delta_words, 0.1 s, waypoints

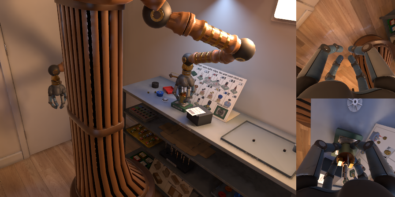R 280 718 1430, 0 100 0, 96 0 27, 44, tips 0 -31 178, 32 0 179, 0 32 178, -31 0 179. L -628 887 1548, 0 100 0, 63 0 77, 30, tips 0 25 179, 24 0 179, 0 -25 179, -25 0 179. Base. Camera 1589, 2 45 89, 100 -5 0

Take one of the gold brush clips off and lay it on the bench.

R right 0 cw 9 close 14t500513494i478500489m500481491r522500489 L near 1 close 1t500500501i500500500m500500500r500500500 B501501500
